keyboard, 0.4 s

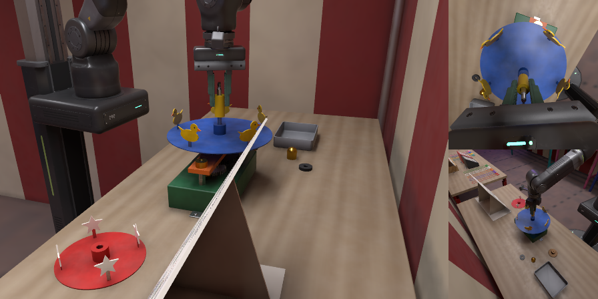R -12 218 838, 0 100 0, -100 0 -8, 23. Base. Camera 426, 0 38 93, 100 1 0

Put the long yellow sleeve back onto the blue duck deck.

> a1 f17 w1 x22
